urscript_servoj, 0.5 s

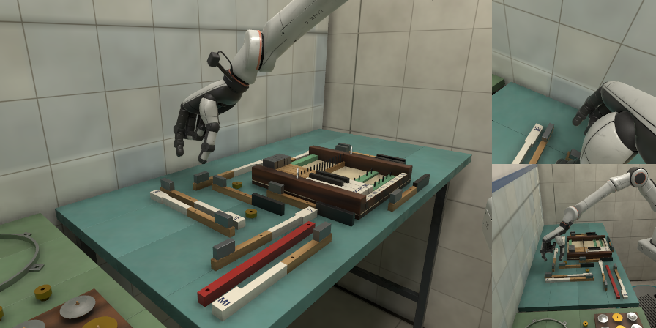R joints 15 37 86 30 26 -25, 809 -99 105, 10 32 -94, 94 -33 -1, 44, tips 22 21 176, 21 111 178, 9 62 105, -14 57 94, -30 55 84. Torso joints 486. Base. Camera 341 605 350, 39 -86 -31, -91 -41 -1
servoj([0.2596, 0.6487, 1.4949, 0.5155, 0.4500, -0.4331])
rq_move(173)
set_thumb([0.022, 0.021, 0.176])
set_index([0.021, 0.111, 0.178])
set_middle([0.009, 0.062, 0.105])
set_ring([-0.014, 0.057, 0.094])
set_little([-0.030, 0.055, 0.084])
set_torso([0.486])
set_base([0.000, 0.000, 0.0000])

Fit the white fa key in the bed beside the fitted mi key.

servoj([0.1766, 0.7829, 1.3676, 0.4487, 0.3808, -0.2731])
set_ring([-0.014, 0.057, 0.093])
set_base([0.000, 0.000, 0.0001])
